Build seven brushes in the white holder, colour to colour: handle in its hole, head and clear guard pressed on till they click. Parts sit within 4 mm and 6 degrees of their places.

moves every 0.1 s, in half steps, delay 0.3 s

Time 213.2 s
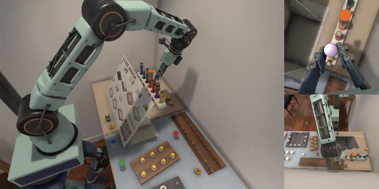C544 R526626414471593521558500582030e478532351

R500540502
R502542500
R502540500
R500536500e504510509
R500528500
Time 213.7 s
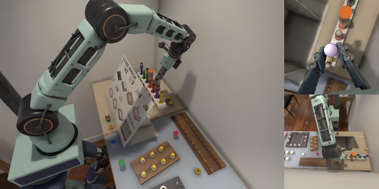C544 R526633414471593521557500582030e480535352

R498524500
R500524500
R500528500
R500530500
R498530500
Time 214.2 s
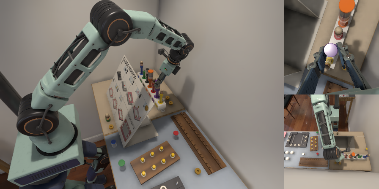C544 R526640414471593521558499582030e482537354

hold
hold
R498516500
R498504500498500500512
R498502500
hold
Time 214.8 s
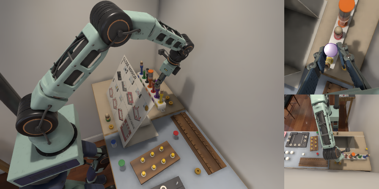C544 R526640414471593522558499582029e482537354

hold
R500496500
R500488500
R500476500
R500458500
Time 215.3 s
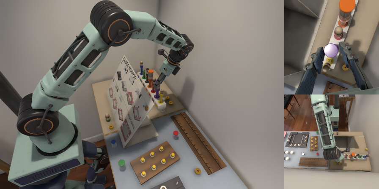C544 R526640414471593521557500582042e481537354

R499442502
R491438514500502500500
R480446527500502500492
R467464549498504500500
R456484566498506500500
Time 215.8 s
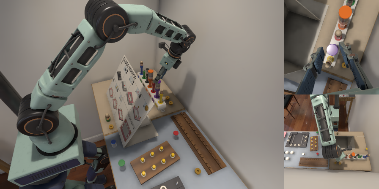C544 R525628415471593521558499581042e478533352

R448504576500508500500
R443516580500508500500
R445528579500508502500
R445536581500508502500
R445538579502508500500e482514545
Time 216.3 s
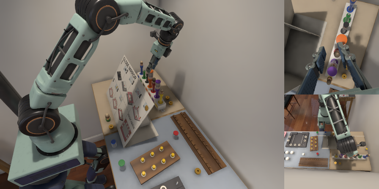C544 R512624433473594522563500578034e472531359

R443538580502508500500
R445538579500510500500
R447540579500510500500
R445540581502508500500
R446540577502508500500
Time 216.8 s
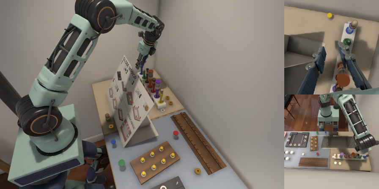C544 R497635455474593524569501573034e468536372

R448546566502508500500
R450556555502508500500
R457562537502508500500
R464562521502508500500
R475548508
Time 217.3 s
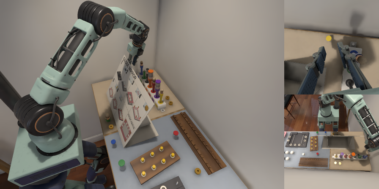C544 R482648474476593526574501567034e463545384

R486532501500504500500
R494514499
hold
R500500500
hold
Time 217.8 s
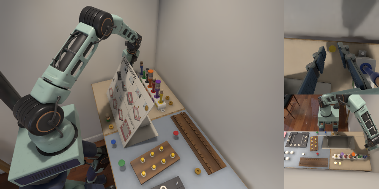C544 R475659477477593527577500563034e462548388

R500502500
R500508500
R502518500
R502532501
R502540501
R500540500
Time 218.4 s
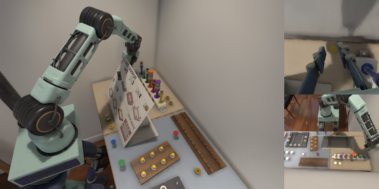C544 R476661477477593527577500564034e462550389

R500532500
R500520500
R500510500
R500504500
hold
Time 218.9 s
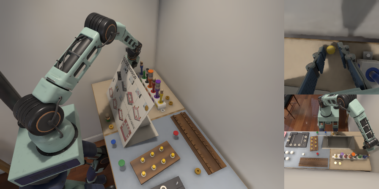C544 R476670477477593527577500564034e464555391

R500500500500498500475
hold
hold
hold
hold
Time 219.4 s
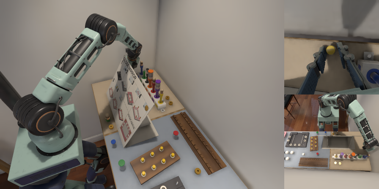C544 R476671477477593527577500564020e464555391

hold
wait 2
R504490499e494492499
R510478498
R518458498
R528444495
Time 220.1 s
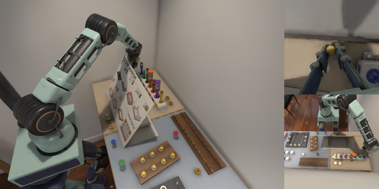C544 R476671477477593527577500564019e464555391

R533432490500502500500
R535426483500504500500
R537428466500508500500
R540432451500514500500
R543434438500518500500
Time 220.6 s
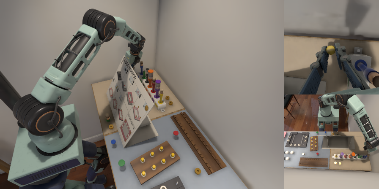C544 R482656475477593528577500563019e464547386

R543438430500522500500
R542440426499522502500
R541438424498522500500
R542440426498522500500e476454450
R543442424500522500500e474458453
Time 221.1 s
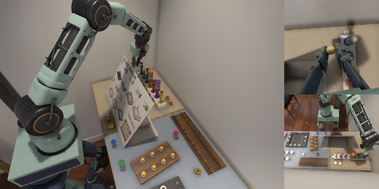C544 R494638460483593532587499550019e463531370

R545452423500522500500
R546464419498522500500
R549482414498522500500
R551496414499522502500
R553504411500522502500
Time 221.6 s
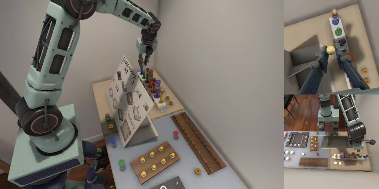C544 R508622436491593535596499528019e457520356

R554510409500522500500
R551512412498524499500
R548518416498522500500
R539528433500520500500
R528536452500518500500
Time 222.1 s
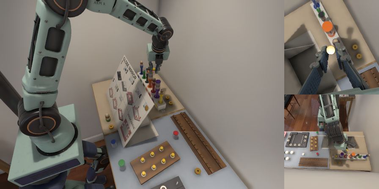C544 R521622414497593537600500509019e458517346

R513534476498514499500
R506528492498508499500
R501516498500504500500
hold
hold
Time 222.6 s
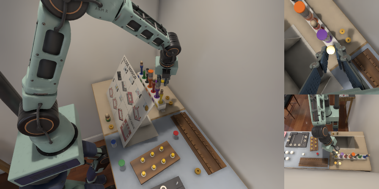C544 R529630401503593536600500492019e461518344

hold
R500506502
R501514504
R501524504
R502532501
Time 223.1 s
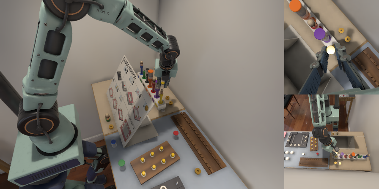C544 R529632401503593536600500491019e461518344

R502534500
R500532500
R498528500
R500524500
R500520500
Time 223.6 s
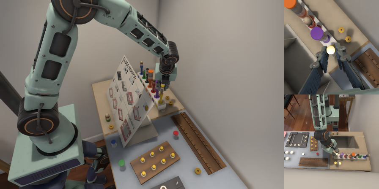C544 R530639401503593536600500491019e465521345

R500522500
R500526500498500500500
R500530500
hold
hold
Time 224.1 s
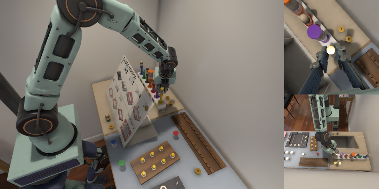C544 R530642401503593537600500491019e467522346

R498516500
R498504500498500500512
R500500502
hold
hold
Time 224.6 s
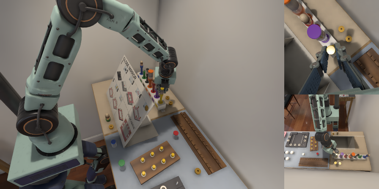C544 R530642401503593536600500491023e466522345

R498498500
R500490500
R500478500
R500460500e476486502
R500446498
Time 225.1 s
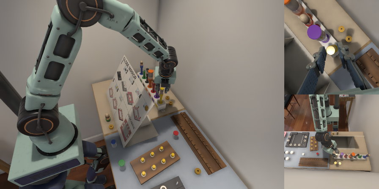C544 R530641402503593536600500491031e466521345

R502444489498502500500
R508454473494506501500
R513480454492510502500
R517508434488514503508
R520528421486518503500
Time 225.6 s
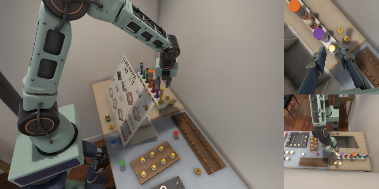C544 R531628398504594534599500488031e459517344

R522538412484520504500
R523542408484520504500
R523542408484520504500
R522540410485520506500
R522542410485522506500
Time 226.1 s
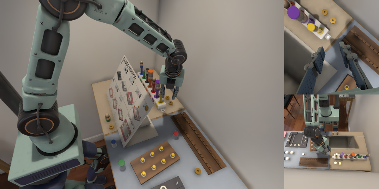C544 R536636377506597522596500473039e462518343

R521546417485520506500
R519550425485520506500
R514554445485518506500
R508554465487516505500e535534526
R504544483491512504500e525528525
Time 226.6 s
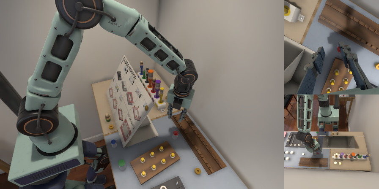C544 R543648354503600507589500454039e471524343

R501532494e516520517
R500516500498502500500e506510509
hold
hold
hold
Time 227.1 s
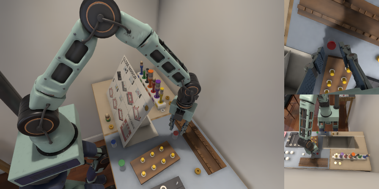C544 R544658349500600500585500447039e477531348

R500508500
R500518500
R500532500
R500540502
R500540502
R500532500
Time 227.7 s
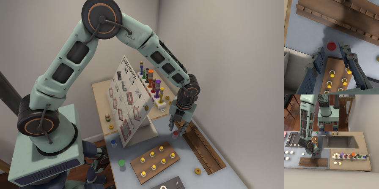C544 R544661349500600500584500446039e479532349

R500520500
R500510500
hold
hold
R500500500502502500474
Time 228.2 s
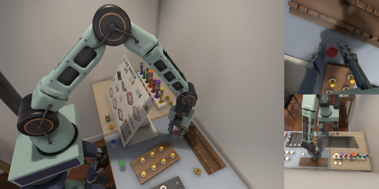C544 R544670349500600500585500447039e483536349

hold
R500500500500500500500
hold
hold
hold
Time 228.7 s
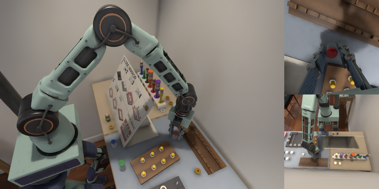C544 R544670349500600500584500446025e483536349

hold
hold
R500492502
R501480504
R503460514500498500500
R506444523500496500500
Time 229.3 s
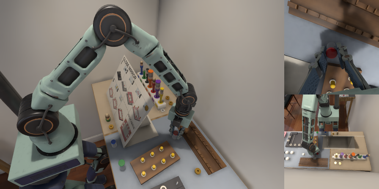C544 R544669349500600500584500446025e482536349

R508430533500494500500
R508422541500492500500
R509418547500492500500
R510418549499492502500
R510418549499492502500
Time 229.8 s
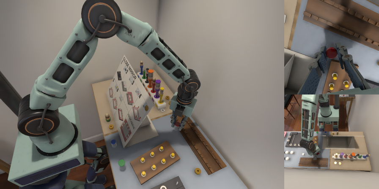C544 R545653356501600500587500450025e475529350

R509420547500492500500
R508428543502492500500e482490511
R508440535502494500500
R506460525500496500500
R504476516
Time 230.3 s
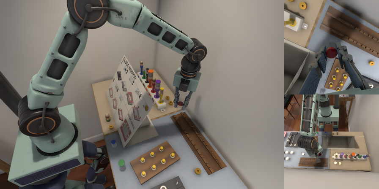C544 R548630369500600500590500457025e469525352

R502490508
hold
hold
hold
hold
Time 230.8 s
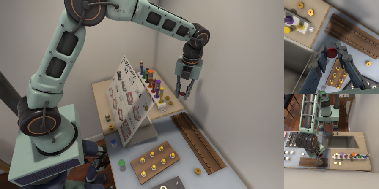C544 R549624373500600500591500458025e468525353

B499501500
B497506500
B494512500
B491518500
B488524499
B486528499
B484531499
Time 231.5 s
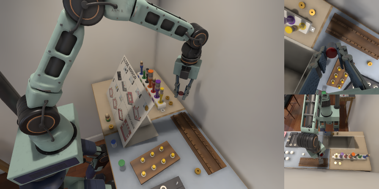C544 R546624376500600500591500458025e464525356

B483533499
B483534499
B483534500
B484533500
B485530499
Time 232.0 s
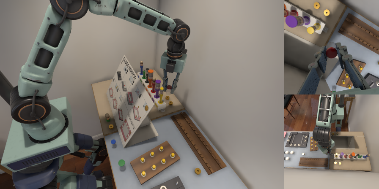C544 R530624389500600500591500458025e449525369

R500500500 B487525499
B490521500
B492516500
B495509500
hold
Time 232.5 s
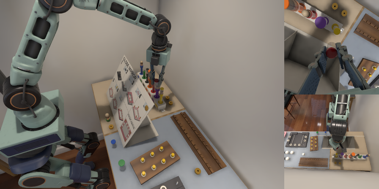C544 R518624400501600500591499458025e437525381

hold
hold
hold
R500500502
R502500508500498500500
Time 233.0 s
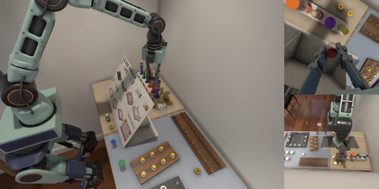C544 R516624402500600500591500458025e435525382

R503500520
R507498539500494500500
R514498556500492500500
R514504569500490500500
R516510576500488500500
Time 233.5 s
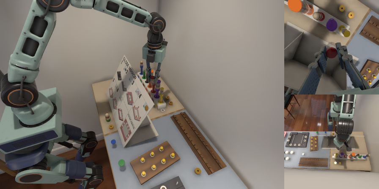C544 R516624407500600500592500460025e436526384

R514514569500488500500
R511518553502490500500
R506516532502494500500
R504514516502496500500
R502508508
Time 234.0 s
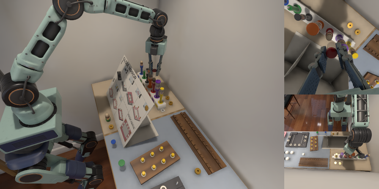C544 R520627425500600499595500469025e441535392

hold
hold
R500506498
R500514498
R500528498
R500536498
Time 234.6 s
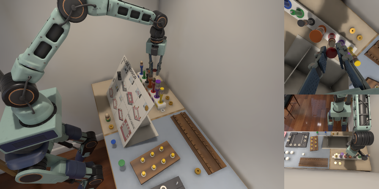C544 R520629427500600500596500471025e442537393

R500538498
R500536500
R500530500
R500526500
R500522500
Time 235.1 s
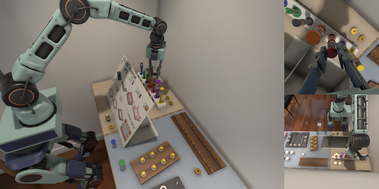C544 R520637426500600500596500471025e444539394

R500522500
R500524500
R500528500
hold
hold
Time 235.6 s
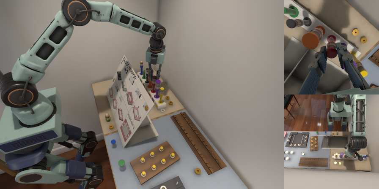C544 R520641427500600501596500471025e445540394

R500514498
R500502498498500500512
R498500499
hold
hold
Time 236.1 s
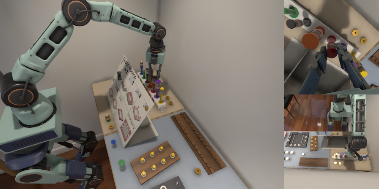C544 R520641427500600501596500471025e444540394

R502496500
R500488500
R500478500
R500458500
R500440498
